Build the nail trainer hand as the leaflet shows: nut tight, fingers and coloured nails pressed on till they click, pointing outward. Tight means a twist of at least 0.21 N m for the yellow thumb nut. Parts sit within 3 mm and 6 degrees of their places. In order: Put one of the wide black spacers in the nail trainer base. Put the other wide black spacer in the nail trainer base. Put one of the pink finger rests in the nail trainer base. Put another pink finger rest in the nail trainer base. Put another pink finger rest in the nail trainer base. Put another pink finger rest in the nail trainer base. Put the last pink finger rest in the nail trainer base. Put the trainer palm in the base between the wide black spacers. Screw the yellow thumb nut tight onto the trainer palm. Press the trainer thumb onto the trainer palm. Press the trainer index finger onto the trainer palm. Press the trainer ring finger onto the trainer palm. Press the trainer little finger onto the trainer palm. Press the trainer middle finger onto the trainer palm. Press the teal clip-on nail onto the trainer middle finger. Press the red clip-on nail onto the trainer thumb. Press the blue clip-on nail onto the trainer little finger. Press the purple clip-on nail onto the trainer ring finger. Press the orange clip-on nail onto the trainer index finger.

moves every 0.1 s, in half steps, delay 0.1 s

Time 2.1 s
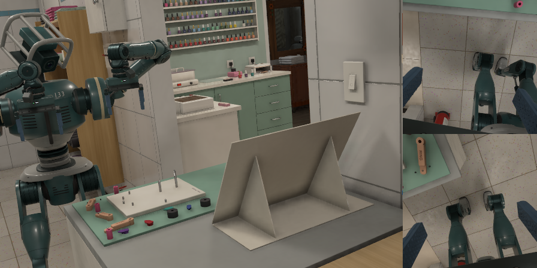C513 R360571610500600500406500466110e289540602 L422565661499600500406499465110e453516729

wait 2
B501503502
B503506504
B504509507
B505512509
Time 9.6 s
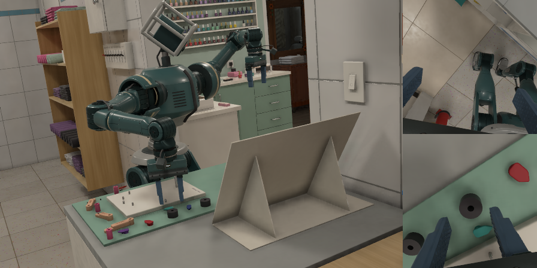C513 R464620559500600500401500485048e409558610 L556565751499600499441499419110e543516825

hold
R502498499
R502502499
R499516498
R499532498
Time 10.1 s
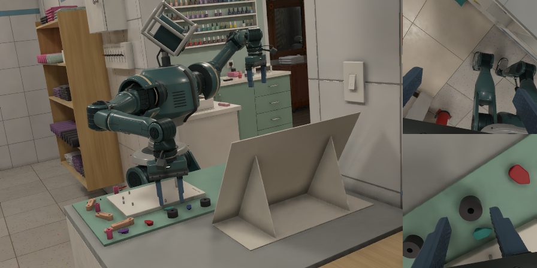C513 R464621559500600500401500485048e409559610 L556565751499600499442499419110e543516825

R499540498
R500538500
R500522500
R500508500
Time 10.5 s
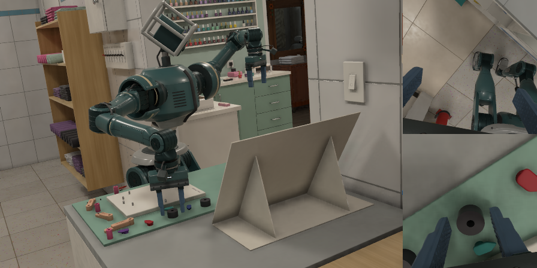C513 R464628558500600500401500485048e410560610 L556565751499600500441499419110e543516825

hold
R500500500500500500460
R500500500500500500460
R500500500500500500460
R500500500500500500461
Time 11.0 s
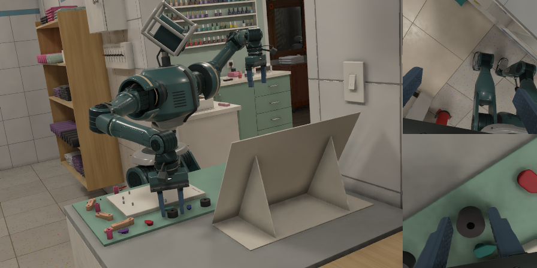C513 R464629558500600500401500485034e410561610 L556565751499600499442499419110e543516825

hold
hold
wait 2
R501480502
R500460508
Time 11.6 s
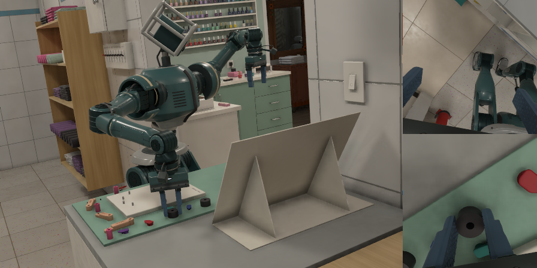C513 R464628558500600500401500485030e410560610 L556565751499600499442499419110e543516825

R500442535
R501436570
R501442599
R502452616
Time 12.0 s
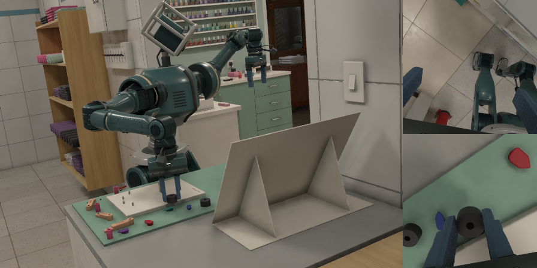C513 R464616569500600499401500485030e400557613 L556565751499600500442499419110e543516825

R500458625
R500460625
R501464622
R502472612
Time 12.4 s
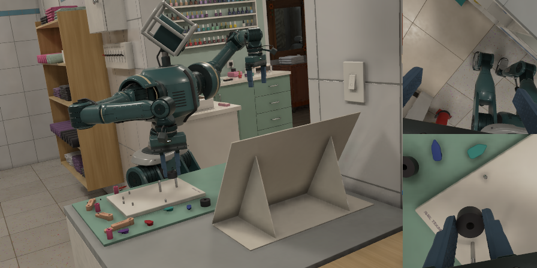C513 R464608592500600499401500485030e392557617 L556565751499600500442499419110e543516825

R501492585
R500510552
R501512525
R500504508500500500500
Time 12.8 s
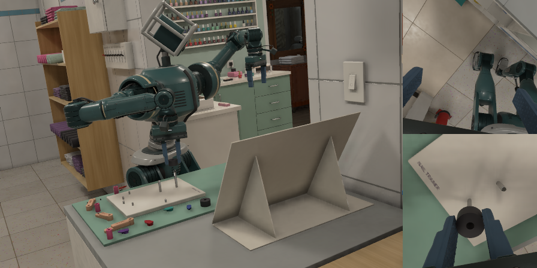C513 R464606611500600500401500485030e389556619 L556565751499600500442499419110e543516825

hold
hold
R502512499
R504524499
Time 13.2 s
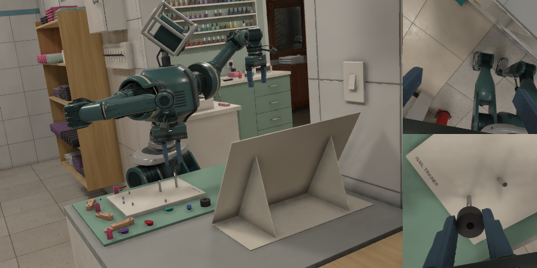C513 R464606612500600500401500485030e389557619 L556565751499600499442499419110e543516825

R504524499
R502518499
R500510500
hold
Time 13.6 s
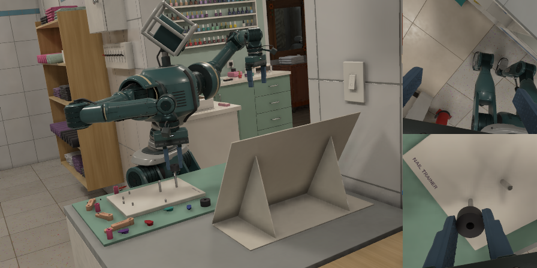C513 R464610611500600500401500485030e389557619 L556565751499600499441499419110e543516825

hold
hold
R500512500
R500526500
